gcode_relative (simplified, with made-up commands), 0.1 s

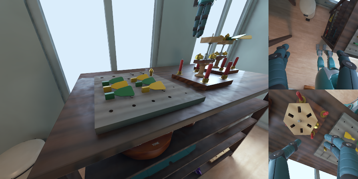R 400 -570 230, 0 1 -100, -34 94 1, 63, tips 0 -42 146, 12 38 147, -12 37 147. L 473 243 299, 0 0 -100, 0 -100 0, 126, tips 0 75 145, 12 -74 147, -12 -74 147. Base. Head -35 25. Camera 175 -53 169, 74 -52 -42, -57 -82 0

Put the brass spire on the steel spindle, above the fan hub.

T1 G91 G1 X10.1 Y10.1 Z-7.2 A-0.1 B-0.1 C-8.1 S47.7
T1 M100 (thumb) 0.0 4.4 0.0
T1 M100 (index) 0.0 -3.5 0.0
T1 M100 (middle) 0.0 -3.7 0.0
